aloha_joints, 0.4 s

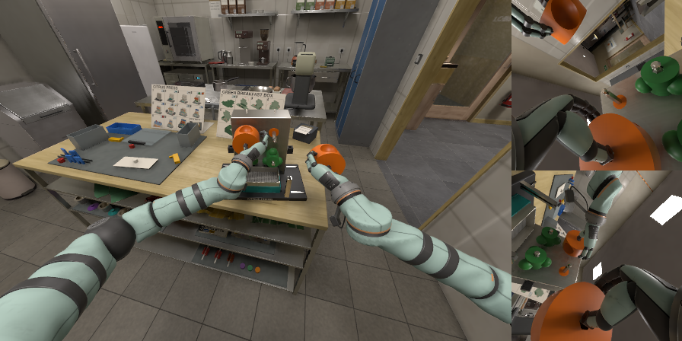R joints 39 56 -37 126 -16 -47 34, 564 -165 258, 98 -18 -11, 21 85 49, 33, tips 13 13 104, 18 58 105, 3 58 105. L joints 65 32 -54 87 -34 -42 46, 692 26 251, 99 17 -2, -16 87 -47, 52, tips 11 -7 104, 17 -72 106, 3 -72 106. Torso joints 232. Base. Camera 157 2 548, 78 3 -63, 3 -100 -1
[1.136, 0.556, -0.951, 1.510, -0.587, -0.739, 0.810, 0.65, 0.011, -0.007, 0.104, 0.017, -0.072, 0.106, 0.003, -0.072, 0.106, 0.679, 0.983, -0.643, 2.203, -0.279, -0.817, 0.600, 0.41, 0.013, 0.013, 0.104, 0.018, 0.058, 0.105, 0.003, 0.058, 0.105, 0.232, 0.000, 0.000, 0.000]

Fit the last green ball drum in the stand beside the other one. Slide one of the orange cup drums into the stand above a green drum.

[1.078, 0.642, -0.961, 1.636, -0.641, -0.718, 0.865, 0.67, 0.015, -0.005, 0.104, 0.017, -0.072, 0.106, 0.003, -0.072, 0.106, 0.681, 0.983, -0.644, 2.205, -0.277, -0.819, 0.598, 0.22, 0.014, 0.046, 0.094, 0.017, 0.036, 0.097, 0.004, 0.045, 0.100, 0.232, 0.000, 0.000, 0.000]
